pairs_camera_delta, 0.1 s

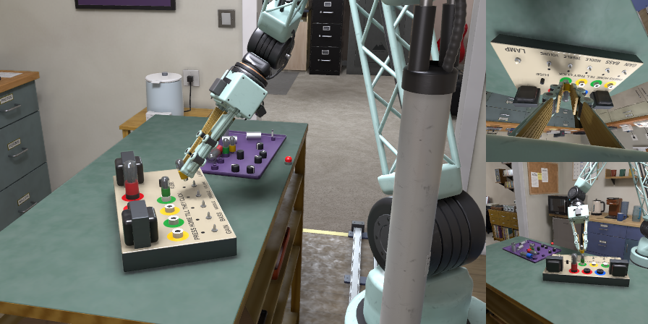R -125 7 1266, -56 83 0, 32 22 -92, 19. Base. Camera 595, -1 -93 -37

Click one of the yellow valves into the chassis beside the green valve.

position x=-10 y=+17 z=-31 rotation rx=-0.8 ry=-7.8 rz=+6.0 grip=-19
